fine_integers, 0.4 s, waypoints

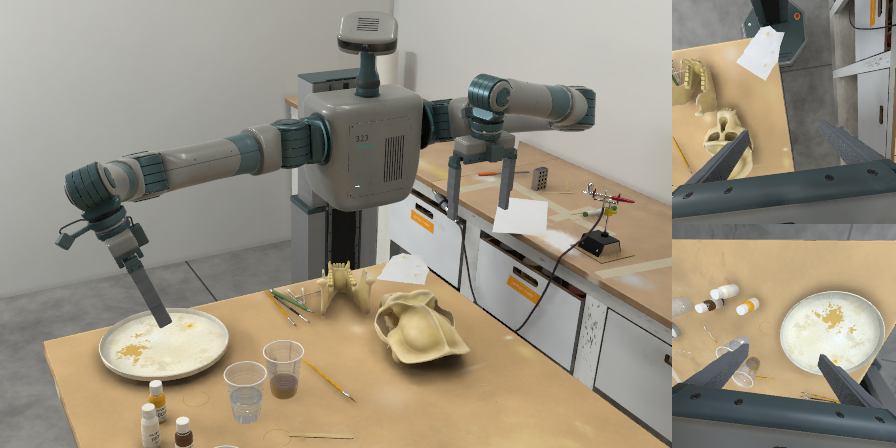R 536 -726 156, 21 33 -92, -98 9 -19, 128. L 555 -5 233, 0 0 -100, 0 100 0, 128. Camera 1830 -1050 912, -80 43 -41, 47 88 2
53572,-72637,15630,-18837,20044,1373,12800,55502,-489,23333,5,-31413,-18,12800

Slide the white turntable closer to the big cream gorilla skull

48001,-81002,13630,-21155,21583,261,12800,55536,-491,23302,4,-31419,0,12800
